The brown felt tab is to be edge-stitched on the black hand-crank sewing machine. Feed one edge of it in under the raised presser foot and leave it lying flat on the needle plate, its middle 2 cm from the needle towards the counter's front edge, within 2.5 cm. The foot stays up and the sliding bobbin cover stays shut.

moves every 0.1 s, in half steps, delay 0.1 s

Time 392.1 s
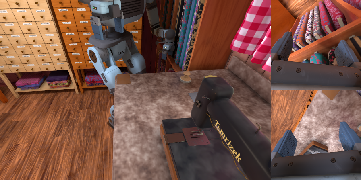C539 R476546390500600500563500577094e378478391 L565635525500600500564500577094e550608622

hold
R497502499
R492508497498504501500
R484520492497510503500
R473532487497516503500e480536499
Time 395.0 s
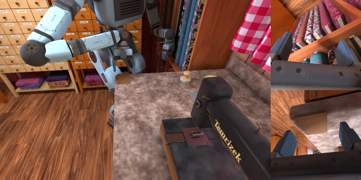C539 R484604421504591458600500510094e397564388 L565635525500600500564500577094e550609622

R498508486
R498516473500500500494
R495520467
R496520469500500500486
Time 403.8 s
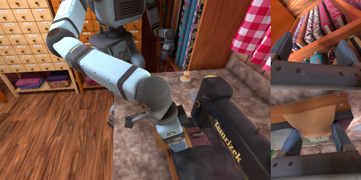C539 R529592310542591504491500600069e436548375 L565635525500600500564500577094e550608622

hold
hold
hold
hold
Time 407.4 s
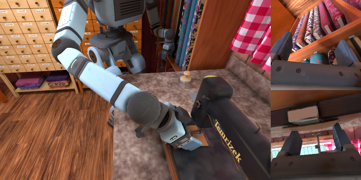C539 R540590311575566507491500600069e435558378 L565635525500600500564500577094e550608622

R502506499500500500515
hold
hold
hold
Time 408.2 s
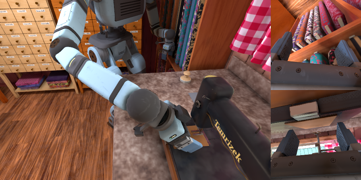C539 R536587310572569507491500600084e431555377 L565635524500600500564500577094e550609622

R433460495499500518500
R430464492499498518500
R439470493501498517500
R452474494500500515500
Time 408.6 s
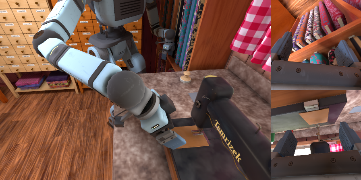C539 R522579309562578506490500600094e421548375 L565635525500600500564500577094e550608622

R469482498499500509500
R487492501
R497500499
hold
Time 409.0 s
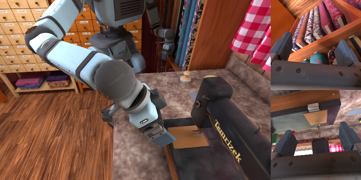C539 R518576309559581506490500600094e418546375 L565635525500600500564500577094e550608622

hold
hold
hold
R500498500
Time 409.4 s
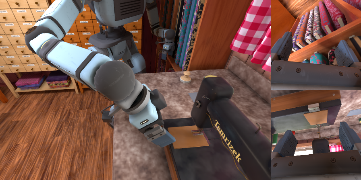C539 R518577308559581506490500600094e419546375 L565635525500600500564500577094e550608622

hold
R500498500
hold
hold
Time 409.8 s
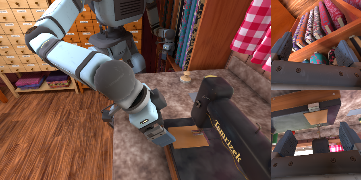C539 R518576308559581506490500600094e419546375 L565635525500600500564500577094e550608622

hold
hold
hold
hold
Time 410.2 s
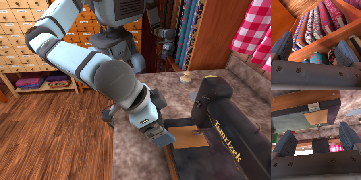C539 R518576308559581506490500600094e419546375 L565635525500600500564500577094e550608622

hold
hold
hold
hold
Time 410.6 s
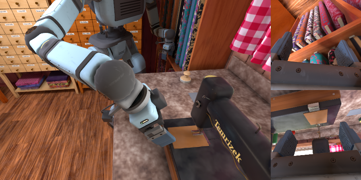C539 R518576308559581506490500600094e419546375 L565635525500600500564500577094e550608622

hold
hold
hold
hold
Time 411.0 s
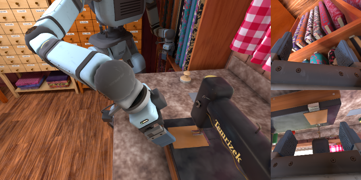C539 R518576308559581506490500600094e419546375 L565635525500600500564500577094e550608622

done
